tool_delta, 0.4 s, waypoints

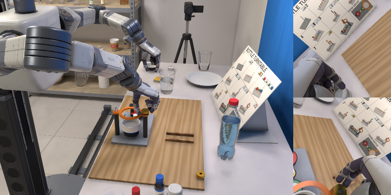R -7 546 943, -3 100 3, 86 1 51, 35, tips 15 22 124, 24 72 125, 6 72 125, -10 40 65, -21 38 58. L 24 537 1322, 0 100 0, -96 0 28, 14, tips 15 -26 124, 15 -68 126, 6 -43 74, -9 -40 66, -21 -39 59. Camera 689, 0 46 89, 100 0 0

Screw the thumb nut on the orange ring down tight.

R500501499502500455499t500500500i500501500m500500500r500500501l500501501 L500500500500500500501t500499500i500500500m500500499r500500500l500500500
